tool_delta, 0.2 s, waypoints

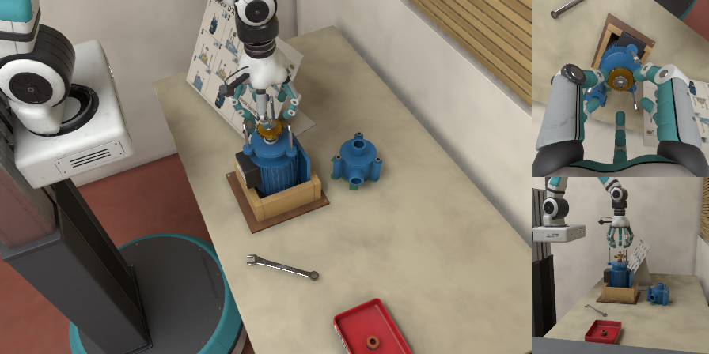R -52 683 725, 1 100 0, 10 0 100, 70, tips 0 -42 147, 42 -13 146, 25 35 147, -26 35 146, -41 -13 147. Base. Camera 973, -6 78 62, 100 8 0

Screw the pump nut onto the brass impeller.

R500500495500501476481t500511500i490503500m494491500r506491500l510503500 B500500500
